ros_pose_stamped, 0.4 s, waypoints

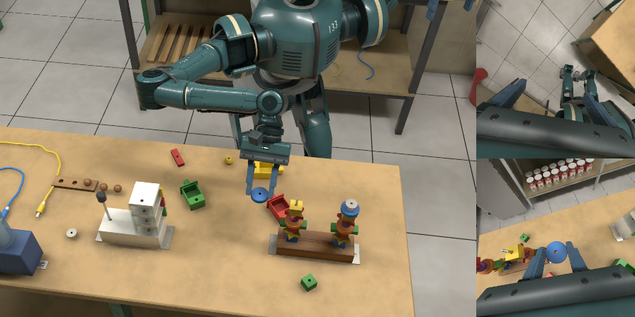R 520 -326 186, 54 -35 -77, -54 -84 0, 40. L 273 315 376, 0 0 -100, 0 -100 0, 110. Base. Camera 1172 -633 1114, -62 24 -75, 36 93 0
right_pose: {position: {x: 0.5198, y: -0.3265, z: 0.1859}, orientation: {x: 0.902, y: -0.266, z: 0.326, w: 0.096}}
right_gripper: {position: 0.0405}
left_pose: {position: {x: 0.2725, y: 0.3150, z: 0.3762}, orientation: {x: -1.000, y: 0.000, z: 0.000, w: 0.000}}
left_gripper: {position: 0.1100}
base: {forward: 0.0000, left: 0.0000, turn_left: 0.000}

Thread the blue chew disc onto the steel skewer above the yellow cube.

right_pose: {position: {x: 0.5394, y: -0.2520, z: 0.2264}, orientation: {x: 0.909, y: -0.240, z: 0.328, w: 0.088}}
right_gripper: {position: 0.0356}
left_pose: {position: {x: 0.2725, y: 0.3150, z: 0.3763}, orientation: {x: -1.000, y: 0.000, z: 0.000, w: 0.000}}
